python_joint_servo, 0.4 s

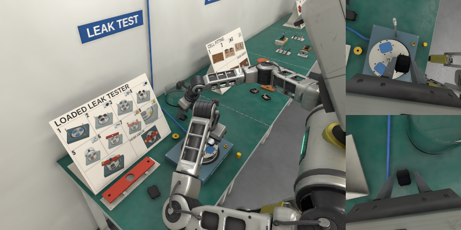R joints 80 43 -93 78 -111 65 51, 589 -275 33, 34 -6 -94, -18 -98 0, 54. L joints 58 6 -58 101 -112 96 -18, 366 -97 124, -6 -42 -91, -99 15 0, 37. Torso joints 377. Base. Camera 208 467 708, 39 -66 -64, -86 -52 1
right.servo_j([1.390, 0.752, -1.622, 1.357, -1.935, 1.135, 0.883])
right.gripper.move(0.054)
left.servo_j([1.011, 0.104, -1.020, 1.764, -1.952, 1.673, -0.312])
left.gripper.move(0.037)
torso.move(0.377)
base.move(0.000, 0.000, 0.000)

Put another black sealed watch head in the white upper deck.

right.servo_j([1.362, 0.741, -1.628, 1.343, -1.950, 1.105, 0.882])
left.servo_j([0.962, 0.124, -1.063, 1.755, -1.995, 1.615, -0.343])
left.gripper.move(0.001)
